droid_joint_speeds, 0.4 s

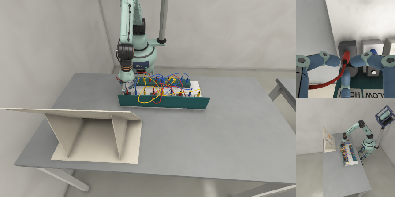R joints 10 25 100 -7 43 -47, 490 -115 78, 4 -12 -99, 73 68 -5, 22, tips 0 -19 133, 16 9 132, -17 10 132. Torso joints 255. Base. Camera 1130 -36 688, -67 6 -74, 11 99 -2

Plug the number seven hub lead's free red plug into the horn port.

[0.00, -0.01, 0.01, 0.00, 0.01, 0.00, 0.91, 0.000, 0.013, -0.001, -0.010, -0.006, 0.003, 0.010, -0.008, 0.002, 0.000, 0.000, 0.000, 0.000]
